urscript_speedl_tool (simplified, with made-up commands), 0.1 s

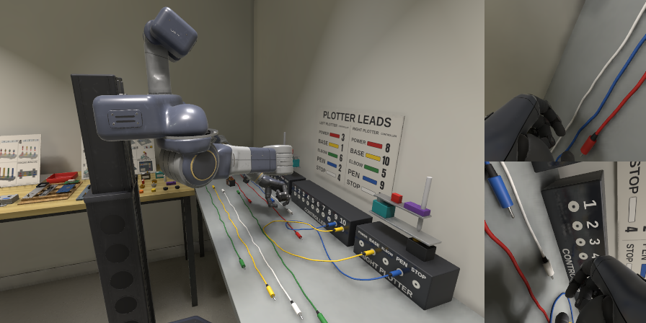R 152 444 901, 22 76 -61, 95 -4 30, 10, tips 18 29 107, 17 65 108, 6 43 74, -10 40 66, -21 39 59. L -31 447 1477, -12 86 49, -96 3 -29, 10, tips 17 -29 106, 17 -65 108, 6 -44 74, -10 -41 66, -22 -39 59. Base. Camera 486, 0 27 96, 100 1 0

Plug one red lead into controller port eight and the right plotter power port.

right: speedl(in_tool([0.000, 0.000, 0.000, 0.00, 0.00, 0.00]), a=5)
right: rq_move(229)
right: set_thumb([0.000, 0.000, 0.000])
right: set_index([0.000, 0.000, 0.000])
right: set_middle([0.000, 0.000, 0.000])
right: set_ring([0.000, 0.000, 0.000])
right: set_little([0.000, 0.000, 0.000])
left: speedl(in_tool([0.046, -0.001, 0.078, -0.09, 0.02, -0.21]), a=5)
left: rq_move(228)
left: set_thumb([0.000, 0.000, 0.000])
left: set_index([0.000, 0.000, 0.000])
left: set_middle([0.000, 0.000, 0.000])
left: set_ring([0.000, 0.000, 0.000])
left: set_little([0.000, 0.000, 0.000])
set_base([0.000, 0.000, 0.00])
